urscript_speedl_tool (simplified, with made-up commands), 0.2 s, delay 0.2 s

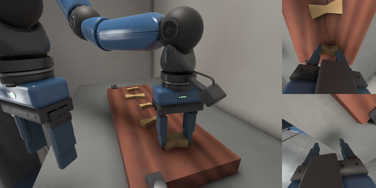R -158 165 193, 0 100 0, 90 0 -43, 69. L 71 206 272, 0 100 0, 99 0 17, 50. Base. Camera 228, -1 34 94, 100 3 0

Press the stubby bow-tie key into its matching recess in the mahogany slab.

right: speedl(in_tool([0.000, 0.000, 0.000, 0.00, 0.00, 0.00]), a=5)
right: rq_move(68)
left: speedl(in_tool([-0.002, -0.001, 0.017, 0.00, 0.00, 0.00]), a=5)
left: rq_move(144)
set_base([0.000, 0.000, 0.00])
